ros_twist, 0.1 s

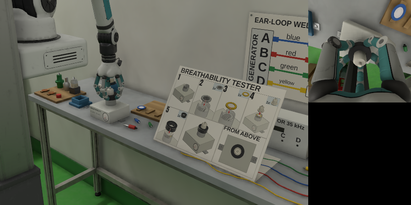R 491 215 100, 0 0 -100, -51 -86 0, 52, tips 0 -34 147, 32 -14 146, 23 25 146, -17 29 146, -33 -8 146. Camera -411 -922 624, 67 65 -36, 70 -72 0

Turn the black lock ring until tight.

twist: {linear: {x: 0.000, y: 0.000, z: 0.000}, angular: {x: 0.00, y: 0.00, z: -1.01}}
gripper: {position: 0.037}
thumb: {thumb_x: 0.000, thumb_y: 0.000, thumb_z: 0.000}
index: {index_x: 0.007, index_y: 0.023, index_z: -0.001}
middle: {middle_x: -0.015, middle_y: 0.014, middle_z: 0.003}
ring: {ring_x: -0.021, ring_y: -0.006, ring_z: 0.003}
little: {little_x: 0.005, little_y: -0.017, little_z: 0.000}
